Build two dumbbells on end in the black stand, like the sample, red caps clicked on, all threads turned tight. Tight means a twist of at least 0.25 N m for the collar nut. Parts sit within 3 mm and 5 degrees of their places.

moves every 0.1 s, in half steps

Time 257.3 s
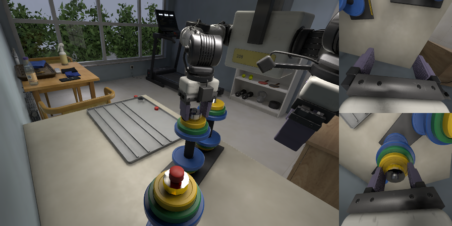C529 R520562362499600500589501545054e526513443 L561546321487599512566500575094e644504341

R500500500500396500500
R500498500500396500500e501496499
R500500500500396500500
R500500500500396500500
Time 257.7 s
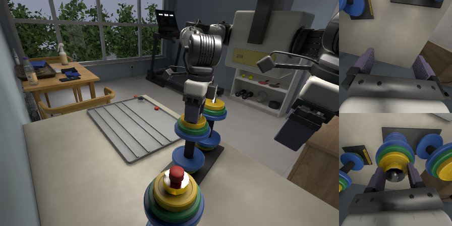C529 R520562362500600499531500595054e526514443 L561546321487599512566500575094e644504341

R500500500500396500500
R500500500500396500500
R500500500500396500500e500496500 Le500502500
R500500500500396500500
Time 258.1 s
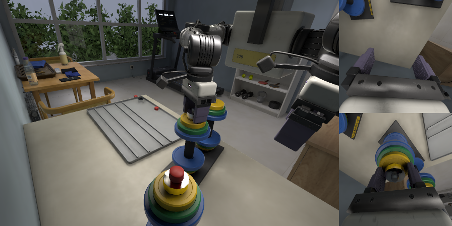C529 R520562362500600500455500589054e526514443 L561546321487599512566500575094e644504341

R500498500500396500460
R500500500500396500460
R500500500500402500460
R500500500500438500500
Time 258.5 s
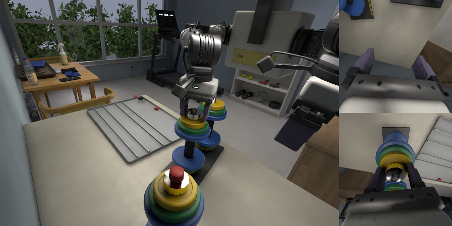C529 R520562362500600500407500537050e526515443 L561546321487599512566500575094e644504341

hold
R500500500500498500460
R500500500500500500490
R500500500500500500490
R500500500500500500490
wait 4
R501500499500544500500e499492501 Le501500501
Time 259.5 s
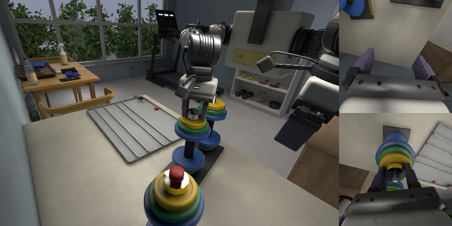C529 R520562362500600500406500533043e526515443 L561546321487599512566500575094e644504341

R501500499500588500500
R500500500500604500500
R500500500499604501500
R499500499500604500500
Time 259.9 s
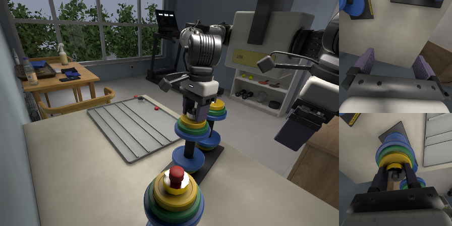C529 R520562362500600500450500587043e526514443 L561546321487599512566500575094e644504341

R499500499500604500500e501494499 Le500500500
R500500500500604500500
R499500501500604500500
R499500501500604500500
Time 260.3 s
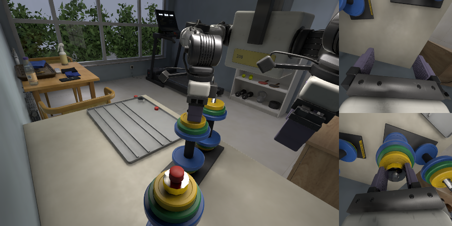C529 R520562361500600499526501597043e526514443 L561546321487599512566500575094e644504341

R499500501500604500500e500494503
R499500501500604500500
R500500503500606500500
R500500503500606500500
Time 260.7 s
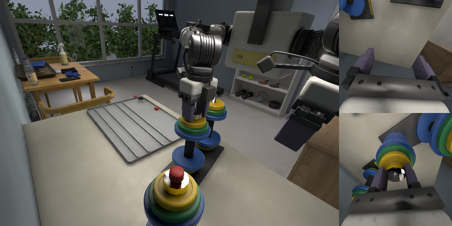C529 R520562361500600499587501550043e526514443 L561546321487599512566500575094e644504341

R500500503501604499500
R500500503501604499500e506494497 Le499500499
R501500501503604500500
R501500501501604499500
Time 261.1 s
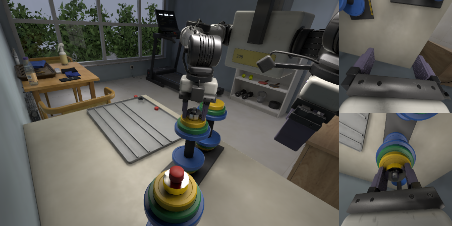C529 R520562361500600500596500474043e527513443 L561546321487599512566500575094e644504341

R501500501500604500500
R503500503500604500500
R503500503500604500500e501494499 Le500498500
R501500501501604499500
